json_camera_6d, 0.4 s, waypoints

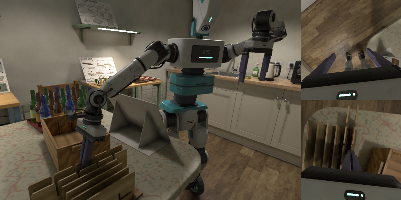R -244 243 645, -21 97 10, -73 -22 65, 4. L 472 -98 818, -4 96 28, -92 8 -39, 128. Base. Camera 1250, 4 -96 -28
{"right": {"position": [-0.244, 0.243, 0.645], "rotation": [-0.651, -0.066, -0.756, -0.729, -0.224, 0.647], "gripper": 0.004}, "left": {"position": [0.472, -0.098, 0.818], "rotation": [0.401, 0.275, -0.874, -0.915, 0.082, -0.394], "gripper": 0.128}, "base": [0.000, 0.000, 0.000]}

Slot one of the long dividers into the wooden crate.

{"right": {"position": [-0.246, 0.165, 0.634], "rotation": [-0.692, -0.081, -0.718, -0.687, -0.233, 0.689], "gripper": 0.000}, "left": {"position": [0.473, -0.098, 0.819], "rotation": [0.401, 0.275, -0.874, -0.915, 0.081, -0.394], "gripper": 0.128}, "base": [0.000, 0.000, 0.000]}
